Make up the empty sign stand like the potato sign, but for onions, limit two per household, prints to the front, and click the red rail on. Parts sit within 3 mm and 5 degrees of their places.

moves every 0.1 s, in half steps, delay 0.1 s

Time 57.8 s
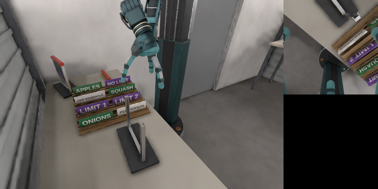C534 R504565377499600493435505576148t500416653i573542653m427542653e509539451

hold
R500494500
R500480500e500482500
R500462500e500464500
R500450500e498452499
R500448500e499452497
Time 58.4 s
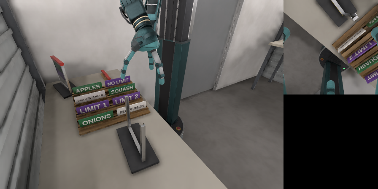C534 R504558377499600493435505576148t500416653i573542653m427542653e509533450

R500450500e499454497
R500462500e501460503
R500480500e502470505
hold
hold
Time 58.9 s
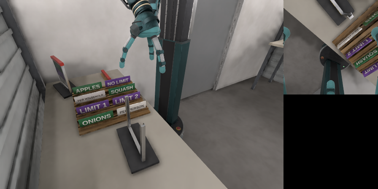C534 R504550377499600493435505576148t500416653i573542653m427542653e509524451

hold
hold
hold
B500500504
B500500514
B500500529
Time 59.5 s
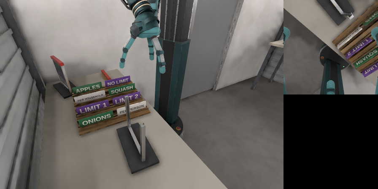C534 R505550377499600493435505576148t500416653i573542653m427542653e510524450

R503500499 B500500543
B500500554
R504500500 B500500563
B500500571
R502500501 B500500577
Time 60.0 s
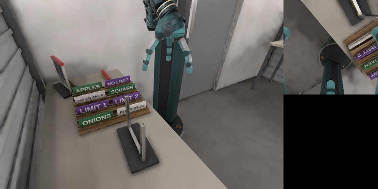C534 R532550373501600493422505563148t500416653i573542653m427542653e525524446

B500500579
B500500580
B500500578
B500500573
B500500566
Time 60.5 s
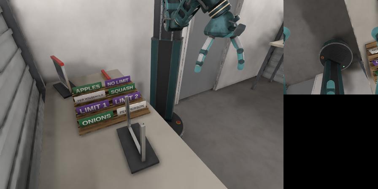C534 R574550377502600494408505539148t500416653i573542653m427542653e546524445

B500500557
B500500547
B500500534
R496500498 B500500520
B502500508
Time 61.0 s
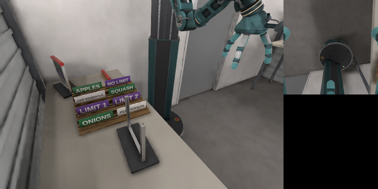C534 R598550385503600494403504522148t500416653i573542653m427542653e558524447

R496500500 B511500501
B527500498
R497502494 B542500499
B552500499
B556500499
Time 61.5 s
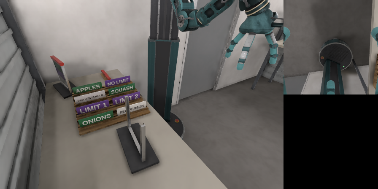C534 R597549375503600493402505521148t500416653i573542653m427542653e555524432

B554500499
B544500500
B528500500
hold
hold
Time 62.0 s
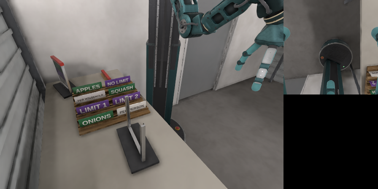C534 R593551350504600495402505522148t500416653i573542653m427542653e552524412

hold
hold
hold
hold
hold
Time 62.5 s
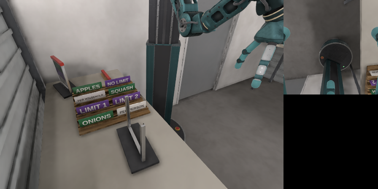C534 R593550352503600494402505521148t500416653i573542653m427542653e552524413

hold
hold
R487500500496498503500t500503500i497498500m503498500
R470504493492496507500t500509500i493496500m507496500
R440508488484494512500t500512500i490494500m510494500
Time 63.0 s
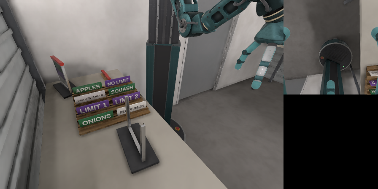C534 R591550352502600492402504521146t500418653i571541653m429541653e551525414

R415508485480490516500t500510500i491495500m509495500
R391508486475486521500t500507500i491495500m509495500
R378504490472486526500t500505500i491495500m509495500
R371502494471486528500t500505500i491495500m509495500
R370500493473484529500t500506500i491495500m509495500
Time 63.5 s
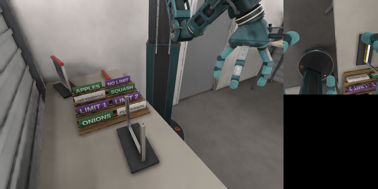C534 R566551348487595471401490511114t500433653i555532653m445532653e541532420

R370498493477484531500t500507500i491495500m510495500
R370498496479486530500t500508500i490494500m510494500
R371496498481486531500t500508500i490494500m510494500
R371496498481486531500t500508500i490494500m510494500
R370498500484484530500t500508500i490494500m510494500
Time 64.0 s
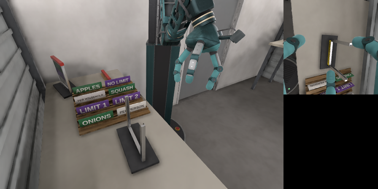C534 R531550346470581450406466502084t500444653i541524653m459524653e530538428

R370500505487484532500t500508500i489494500m511494500
R369500506489484533500t500511500i489494500m511494500
R372504510493482535500t500512500i489493500m511493500
R371506516496480537500t500513500i495497500m505497500
R374512523500476538500t500513499i494497499m506497499
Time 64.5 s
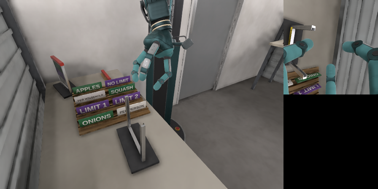C534 R497550347458565437420441493048t500460653i525515653m475514653e521540435

R375518532506474540500t500513499
R381522540512472541500t500511496i484491493m516491493
R386530550520468543500t500501500i499499500m501499500
R394540561527462542500t500501500i499499500m501499500
R405550569535460540500t500515494i484491491m516491491
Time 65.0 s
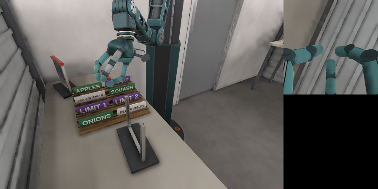C534 R465556357454556431450419468026t500475651i517510650m484509650e513541441

R417556578542458536500t500500501i503502501m496502501
R429562584549456531500t500497502
R438564589554456527500t500493504
R445566593557458522500m495503502
R452566597558458515500i502501501
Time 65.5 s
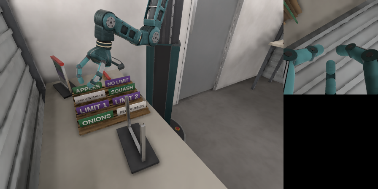C534 R445572379463571440493433426029t500476652i519511652m480512652e509541446

R456564601561458510500
R459560601562460507500
R462556600561462501500
R466552593556464497500
R473546574548470492500
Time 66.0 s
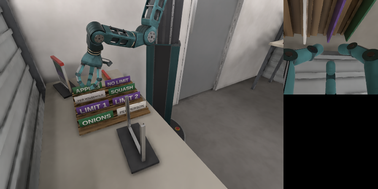C534 R435589407475593472527479406031t500476653i521512652m479512652e504540447

R482542554538478489500
R491530529524488490500
R496520511511496492500
hold
R500502500
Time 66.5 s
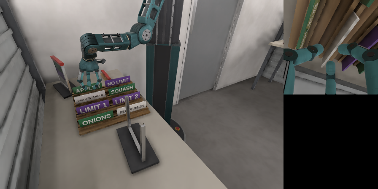C534 R432597417486599493540499408031t500476653i521512652m479512652e500538444

R502500501500500500500
hold
R501500498
R503506495501500498500
R506512489503498495500
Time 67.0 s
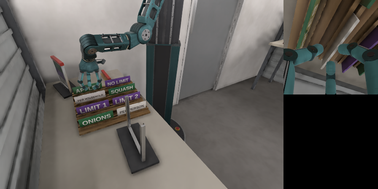C534 R432598417487599493540499408031t500476653i521512652m479512652e500538444

R510520485505496491500
R514528483507496488500
R510530485507496488500
R507530490506498489500
R503526495504498493500
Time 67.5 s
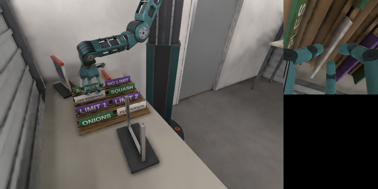C534 R435605414496600498542500409031t500476653i521512652m479512652e495534439

R499524497504500493500
R500518500503500495500
R500510500
R502504501501500498500
R500500500
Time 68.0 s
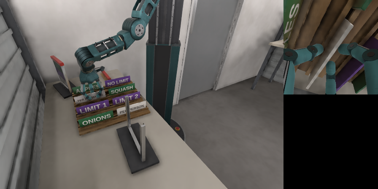C534 R435609413500600500543500410031t500476653i521512652m479512652e492531437

hold
hold
Rt500505500i496498500m504498500
hold
Rt500505500i496498500m504498500
Rt500505500i496498500m504498500
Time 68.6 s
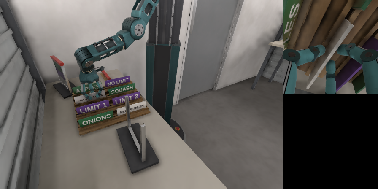C534 R435609413500600500543500410023t500481653i517510652m483510652e492531436

Rt500505500i496498500m504498500
Rt500505500i496497500m504498500
Rt500505500i496497500m504498500
Rt500505500i496497500m504498500
Rt500500499i495497500m504498500
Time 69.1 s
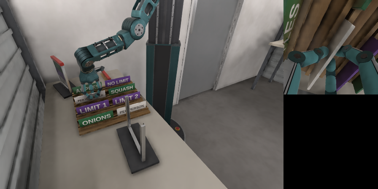C534 R435609413500600500543500410011t500487653i512507653m487507653e492531436

Ri494497499m505497499
Rt500500499i494496499m501499499
Rt500506498i495497497m504497498
Rt500515493i487492491m513492492
Rt500522488i479487483m522487484
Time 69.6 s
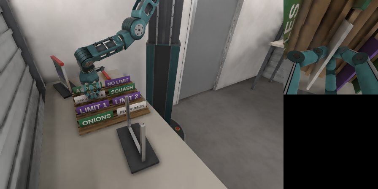C534 R435609413500600500543500410004t500486653i507504652m492504651e492531436

R500496500t500523486i477486481m522487483
R500492500t500523486i479487483m520488485
R500482500499500502500t500522487i479487484m519488486
R498472499497500505500i480487484m519488486
R499462497494500511500i480487484m518488486
